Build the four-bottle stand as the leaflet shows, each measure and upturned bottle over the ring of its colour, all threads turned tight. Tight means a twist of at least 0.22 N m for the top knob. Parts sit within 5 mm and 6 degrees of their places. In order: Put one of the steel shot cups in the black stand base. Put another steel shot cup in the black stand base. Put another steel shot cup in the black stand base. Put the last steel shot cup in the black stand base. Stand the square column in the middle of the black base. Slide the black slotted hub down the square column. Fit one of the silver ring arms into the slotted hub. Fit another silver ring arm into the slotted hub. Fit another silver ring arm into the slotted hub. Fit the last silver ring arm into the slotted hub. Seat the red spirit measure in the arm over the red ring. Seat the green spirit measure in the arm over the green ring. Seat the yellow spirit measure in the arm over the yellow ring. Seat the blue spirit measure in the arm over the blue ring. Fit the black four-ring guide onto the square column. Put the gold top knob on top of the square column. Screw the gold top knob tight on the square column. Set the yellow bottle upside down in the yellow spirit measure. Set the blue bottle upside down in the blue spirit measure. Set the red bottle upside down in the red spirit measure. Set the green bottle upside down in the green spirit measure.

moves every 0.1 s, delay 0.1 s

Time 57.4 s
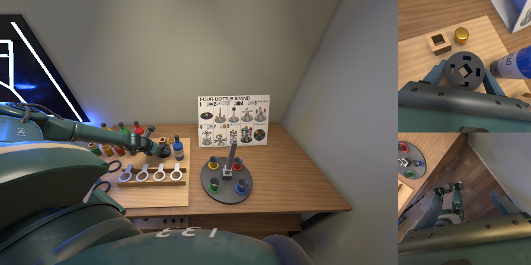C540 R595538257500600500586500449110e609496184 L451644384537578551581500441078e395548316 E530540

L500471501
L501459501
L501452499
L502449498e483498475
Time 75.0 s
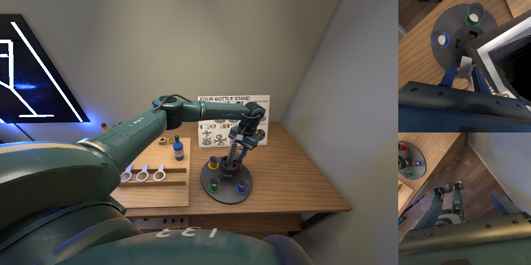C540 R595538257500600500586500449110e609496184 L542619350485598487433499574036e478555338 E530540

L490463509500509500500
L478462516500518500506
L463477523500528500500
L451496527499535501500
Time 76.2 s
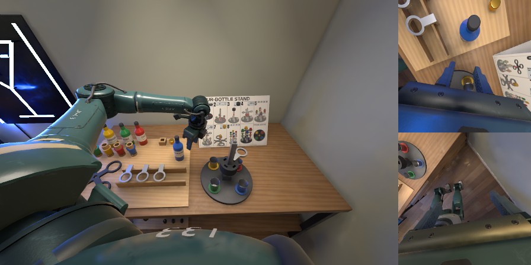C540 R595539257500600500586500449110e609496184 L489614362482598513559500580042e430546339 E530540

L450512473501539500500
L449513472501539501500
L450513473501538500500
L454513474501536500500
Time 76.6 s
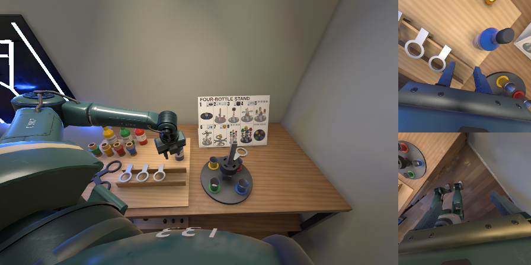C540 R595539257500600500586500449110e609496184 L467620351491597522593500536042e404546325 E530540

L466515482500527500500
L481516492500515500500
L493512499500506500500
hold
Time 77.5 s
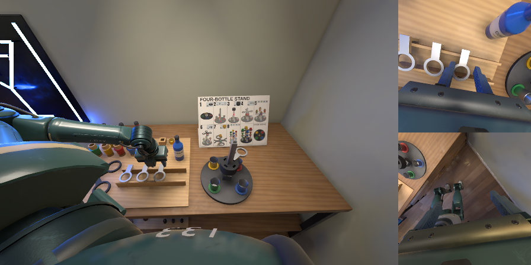C540 R595539257500600500586500449110e609496184 L454627346499597524600500503042e389546309 E530540

L499525506
L499522505
L499517504500500500473
L500509502
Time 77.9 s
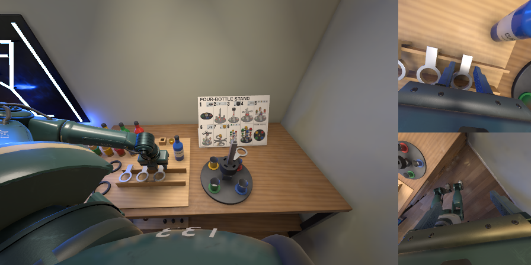C540 R595539257500600500586500449110e609496184 L454637348499597524600500503042e392547313 E530540

hold
hold
hold
hold
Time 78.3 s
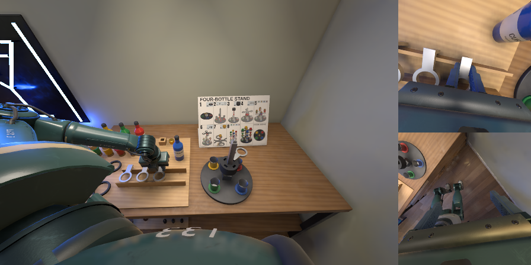C540 R595539257500600500586500449110e609496184 L454639348499597524600500503021e393548314 E530540

L500497500500500500493
L500486501500500500504
L501473501
L504461500500502500500
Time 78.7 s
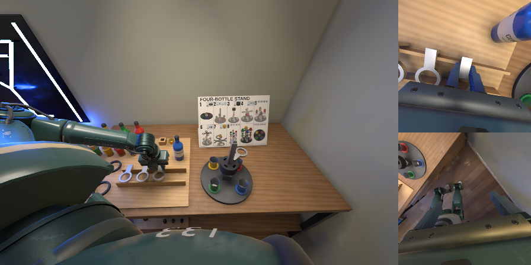C540 R595539257500600500586500449110e609496184 L454635349499597524600500503021e392548313 E530540

L511456498500504501500
L525459496500509501500
L540465493500514500500
L551475491500519500500e526499532
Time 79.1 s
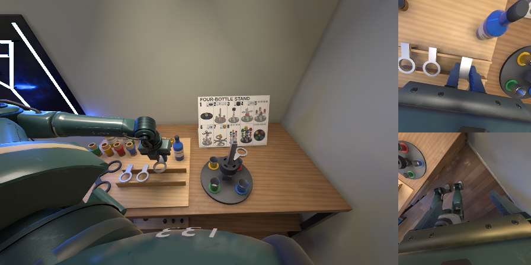C540 R595539257500600500586500449110e609496184 L461618347501597524600501494021e391545311 E530540

L557482490500521500500e536497539
L561486489500522500500e543497540
L562487489500522500500e547497538
L561487488500522499500e550495534
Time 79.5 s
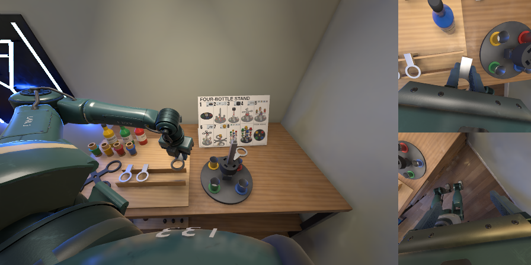C540 R595539257500600500586500449110e609496184 L486610343508597522593501464021e405545326 E530540

L561486489500522499500e552493528
L561485489500522499500
L559487489500521499500
L549494491500518499500
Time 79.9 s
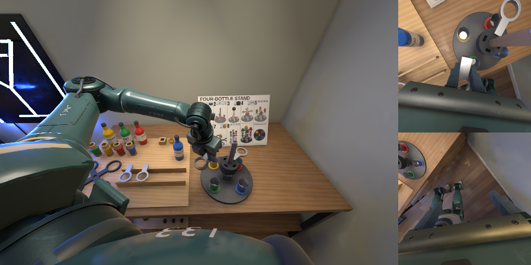C540 R595538257500600500586500449110e609496184 L511604338515597518578500437021e427542338 E530540

L536502493500513500500
L519508497500507500500
L506512499
L499509500
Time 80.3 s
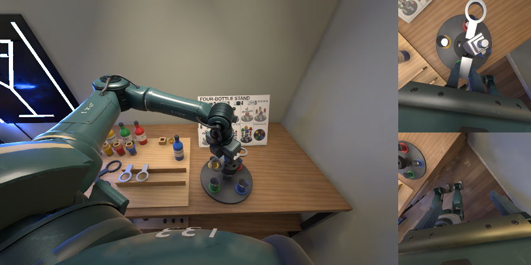C540 R595538257500600500586500449110e609496184 L524605336517597516566500425021e442542342 E530540

hold
hold
hold
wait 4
L502502502
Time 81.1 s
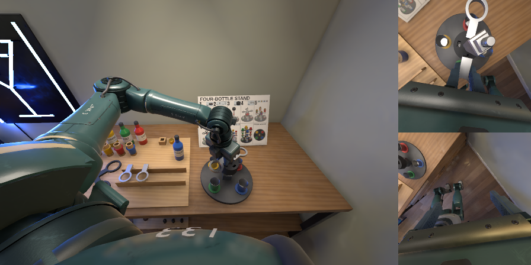C540 R595538257500600500586500449110e609496184 L524607336517597516566500425021e442543342 E530540

L503505503
L503507502
L501506501
L500507500
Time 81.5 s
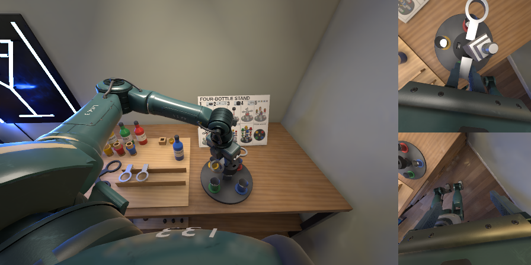C540 R595538257500600500586500449110e609496184 L525609336517597516566500425021e443544342 E530540

L500508500
hold
L500506500
L500506500499500500500
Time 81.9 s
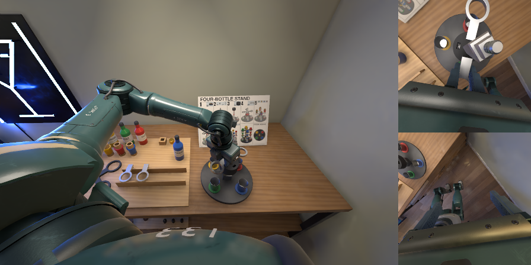C540 R595538257501600501586500449110e609496184 L525610337518597517567501425021e443545342 E530540

hold
L500505500
L500499500
L500493500
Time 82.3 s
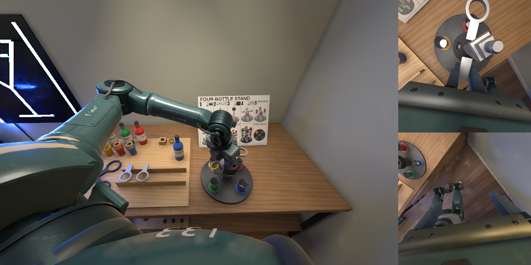C540 R595538257500600500586500449110e609496184 L525610337518597517567500425021e443545342 E530540

L501491501
hold
hold
L500500500
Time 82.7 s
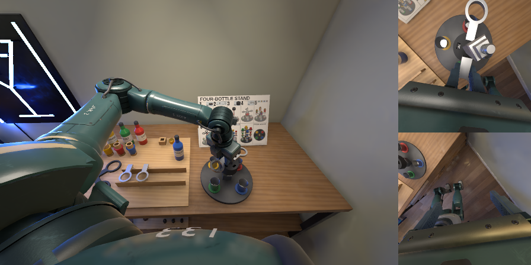C540 R595538257500600500586500449110e609496184 L525608336518597516567500425021e442544342 E530540

hold
L500502499
L500504499
L500504500
hold
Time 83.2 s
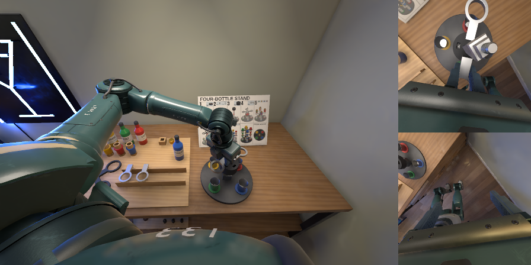C540 R595538257500600500586500449110e609496184 L525609336518597516567500425021e443544342 E530540

L500500500
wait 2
L500502500
L500504500
L500506500
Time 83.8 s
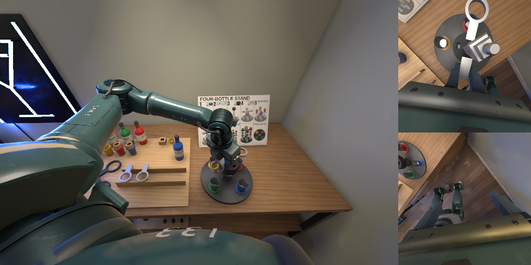C540 R595538257500600500586500449110e609496184 L525610336518597516567500425021e443545342 E530540

L500506500
L500504500
hold
hold
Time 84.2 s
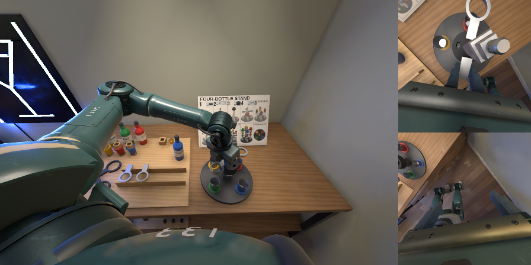C540 R595538257500600500586500449110e609496184 L525612336518597516567500425021e443546342 E530540

L500510500
L500519500
L500521499
L500516500500500500515e503504500
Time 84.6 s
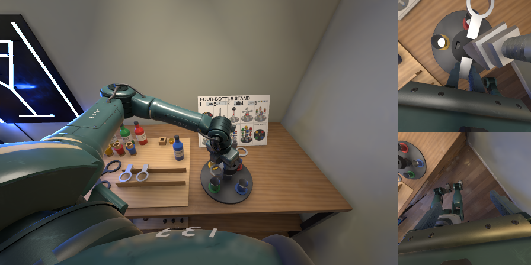C540 R595538257500600500586500449110e609496184 L525617336518597516567500425021e443548342 E530540

L500509500
hold
hold
L499498499
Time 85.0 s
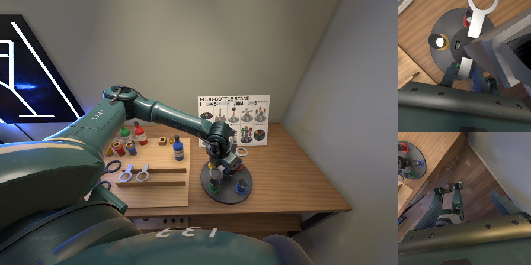C540 R595539257500600500586500449110e609496184 L525620336518597516566500425036e444549342 E530540

L497488498
L492479497500499500500
L475481499500494500500
L457490502500488500500
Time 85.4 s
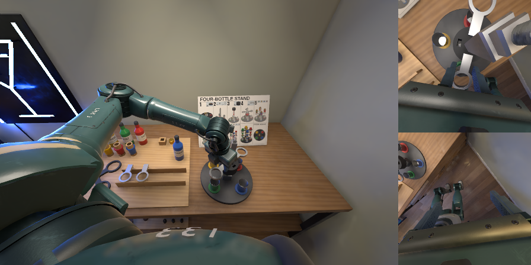C540 R595539257500600500586500449110e609496184 L523615335518597516567500426036e442547342 E530540

L445499505500485500500
L442505505500484500506
L441508505500483500500
L441508506500483500500
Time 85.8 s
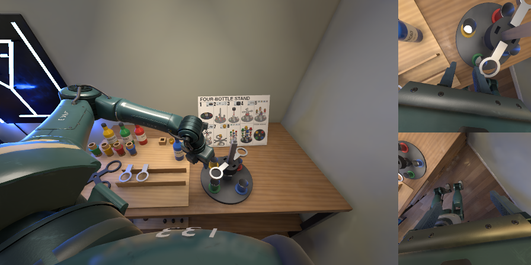C540 R595539257500600500586500449110e609496184 L500614338514597520582500443042e422546336 E530540

L441508506500483500500
L440508506500483501500
L441507507500483501500
L441508507500483500500
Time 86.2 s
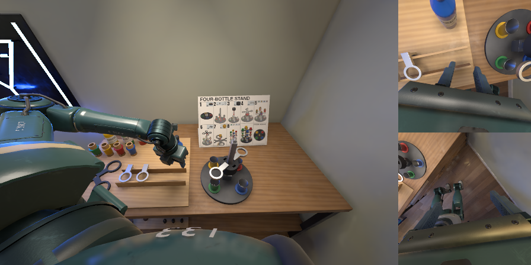C540 R595539257500600500586500449110e609496184 L475618340509597523593500464042e400546321 E530540

L441508507500483500500
L441508506500483500500
L442507506500483500500e476494455
L446508506500484500500e481497460
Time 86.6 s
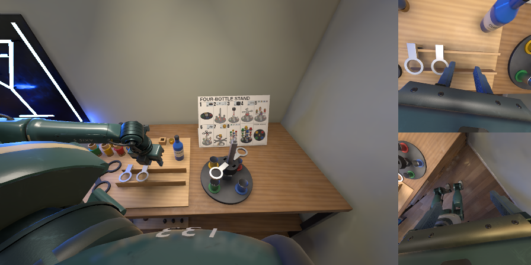C540 R595539257500600500586500449110e609496184 L450621343503597524599500488042e385544302 E530540

L462512506500489500500e490499477
L479515506500494500500e498499494
L492511504e500500501
L498504501500499501500
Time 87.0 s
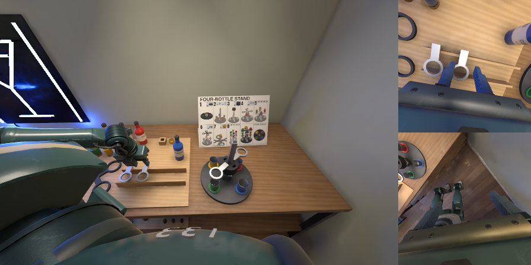C540 R595539257500600500586500449110e609496184 L435626345500597524600499502042e380543291 E530540

hold
L500499500
L500502501
L500513503
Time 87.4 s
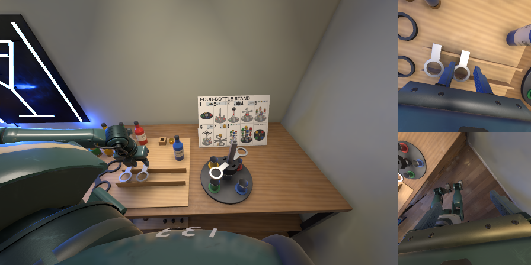C540 R595538257500600500586500449110e609496184 L435626345499597524600500503042e380543291 E530540

L499524505
L498529506
L498527506500500499473
L499517504
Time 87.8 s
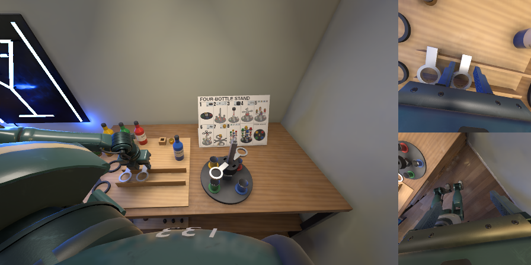C540 R595538257500600500586500449110e609496184 L435636347499597524600500503041e382543296 E530540

L500506501500500500500
L500500500
hold
hold
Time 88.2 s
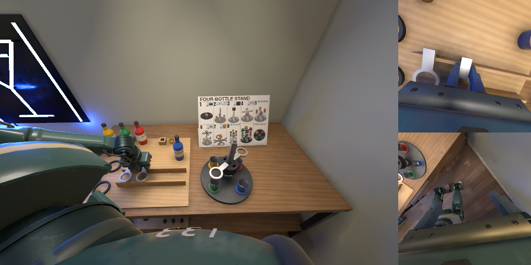C540 R595539257500600500586500449110e609496184 L435639348500597524600500503021e383544299 E530540

L500498500500500500493
L500487500500500500504
L502475500500498500500
L511469501500486500500
L521470502499473500500
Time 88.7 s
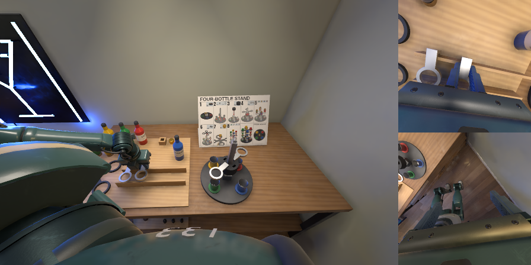C540 R595538257500600500586500449110e609496184 L435634348499597524600500504021e382543296 E530540

L531477502498460501500
L536484502498452501500
L539488502499448501500
L539488502499448501500e539501549
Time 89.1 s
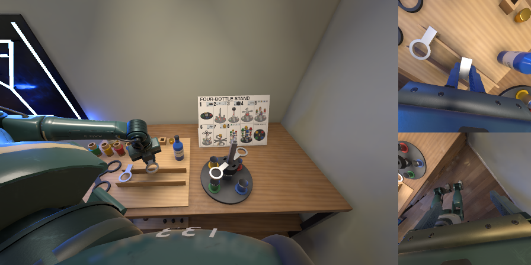C540 R595538257500600500586500449110e609496184 L447623349487597520585500553021e389545309 E530540

L540487501499448501500e543497545
L540487501500448501500
L541488501500447500500
L541488501500447500500
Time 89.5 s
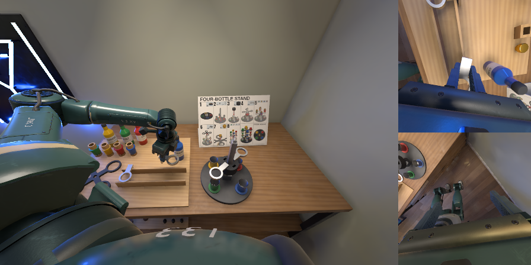C540 R595539257500600500586500449110e609496184 L464618349476597506526500597021e406545327 E530540

L542487501499448500500
L544487501499448500500e533499517
L545487501500447500500e531498514
L545487502500447500500e530497512
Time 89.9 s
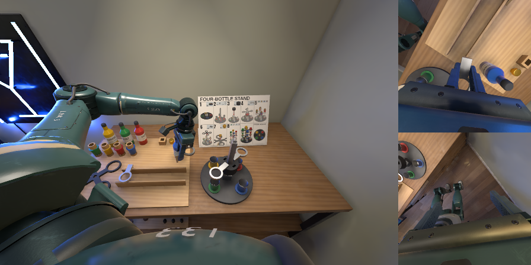C540 R595539257501600500586500449110e609496184 L481613349479597488453501588021e422546336 E530540

L544487502499448500500
L544487503499448500500
L545487503500448501500
L546487503500447501500
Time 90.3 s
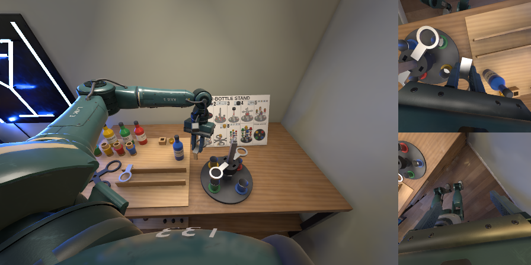C540 R595538257500600500586500449110e609496184 L500607350493597477405501532021e433545340 E530540

L546487504499448500500
L543488505499450500500
L535494505499458500500
L525502503500469500500
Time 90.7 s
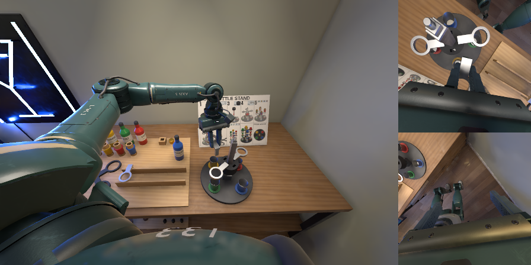C540 R595538257500600500586500449110e609496184 L519602351510597478409500459021e442544342 E530540

L514510502500483500500
L505513501500494500500
L500509500
hold
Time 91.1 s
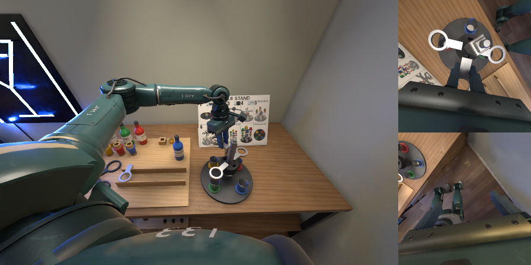C540 R595538257500600500586500449110e609496184 L526605352516597482425500434021e445545342 E530540

hold
hold
L499504498e499497500
L499508495
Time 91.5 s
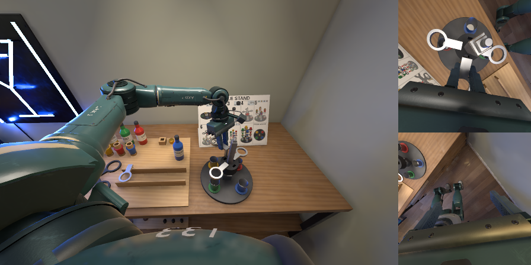C540 R595538257500600500586500449110e609496184 L526606352516597482424500435021e445545342 E530540

L499509496
L499508498
L500508500
L500508500
